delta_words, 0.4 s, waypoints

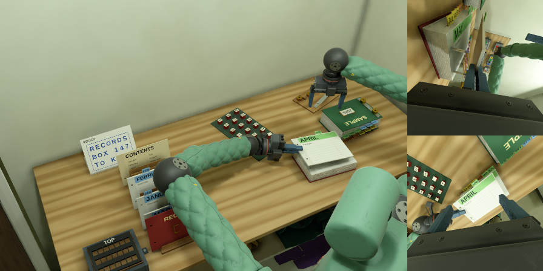R 468 1131 1331, 0 100 0, 100 0 -9, 102. L 375 1284 1235, 99 11 -1, 11 -99 0, 5. Base. Camera 1388, 0 70 72, 100 1 0

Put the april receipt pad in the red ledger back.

R near 1 L right 22 down 7 away 3 tipnear 2 tipright 1 close 4 B500500500
